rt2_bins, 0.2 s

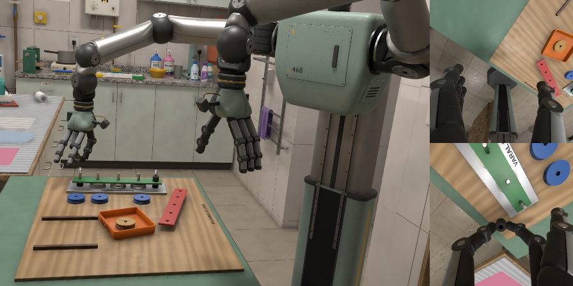R 531 -549 100, 1 0 -100, 92 40 1, 15, tips 0 -18 145, 23 90 140, 0 15 146, -23 90 139. L 541 63 263, 0 0 -100, 0 -100 0, 126, tips 0 76 145, 23 -74 147, 0 -74 147, -23 -74 147. Base. Camera 1247 709 527, -70 -67 -24, -71 70 9

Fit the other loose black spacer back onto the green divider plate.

0 143 148 135 128 128 194 255 128 128 128 128 127 129 128 128 128 128 125 130 128 128 128 128 128 128 0 128 128 128 128 128 128 128 128 128 128 128 128 128 128 128
